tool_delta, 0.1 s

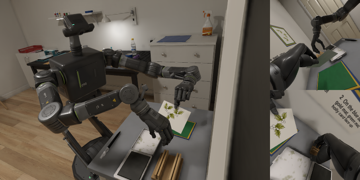R 44 482 512, 0 100 2, 89 1 -45, 36, tips 15 21 125, 21 72 126, 4 72 125, -13 72 121, -27 75 109. L 145 447 667, -35 77 -54, 41 64 64, 0, tips 15 -42 126, 16 -54 126, 6 -44 70, -10 -41 62, -21 -40 56. Base. Camera 562, -5 45 89, 99 12 0

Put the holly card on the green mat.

R500500500500500500499l500499500 L501507508500500499500t500492498i501508498m500500501r500500500l500500500 B500500500
